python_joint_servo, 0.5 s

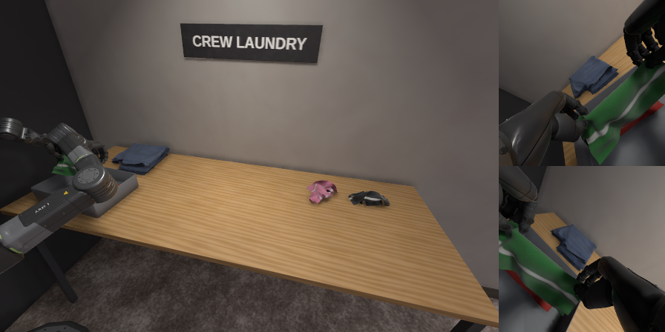R joints 120 29 -83 93 -108 78 -126, 602 -57 213, 10 2 -99, 97 22 10, 0, tips 22 47 121, 24 61 126, 4 55 124, -13 52 122, -28 53 110. L joints 132 38 -98 101 78 -74 63, 584 129 212, 10 -1 -99, -99 6 -10, 0, tips 19 -48 121, 27 -59 127, 4 -51 124, -13 -49 122, -27 -51 110. Torso joints 155. Base. Camera -78 -984 733, 83 24 -50, 29 -96 2
right.servo_j([2.098, 0.499, -1.457, 1.621, -1.876, 1.363, -2.201])
right.gripper.move(0.000)
right.move_thumb(0.022, 0.047, 0.121)
right.move_index(0.024, 0.061, 0.126)
right.move_middle(0.004, 0.055, 0.124)
right.move_ring(-0.013, 0.052, 0.122)
right.move_little(-0.028, 0.053, 0.110)
left.servo_j([2.307, 0.658, -1.713, 1.758, 1.360, -1.299, 1.091])
left.gripper.move(0.000)
left.move_thumb(0.019, -0.048, 0.121)
left.move_index(0.027, -0.059, 0.127)
left.move_middle(0.004, -0.051, 0.124)
left.move_ring(-0.013, -0.049, 0.122)
left.move_little(-0.027, -0.051, 0.110)
torso.move(0.155)
base.move(0.000, 0.000, 0.000)

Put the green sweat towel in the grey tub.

right.servo_j([2.098, 0.500, -1.456, 1.621, -1.876, 1.363, -2.202])
right.move_thumb(0.020, 0.070, 0.108)
right.move_index(0.020, 0.039, 0.117)
right.move_middle(0.005, 0.047, 0.121)
left.servo_j([2.308, 0.657, -1.713, 1.758, 1.360, -1.299, 1.091])
left.move_thumb(0.020, -0.072, 0.108)
left.move_index(0.020, -0.037, 0.117)
left.move_middle(0.004, -0.046, 0.121)
base.move(0.000, 0.027, -0.001)
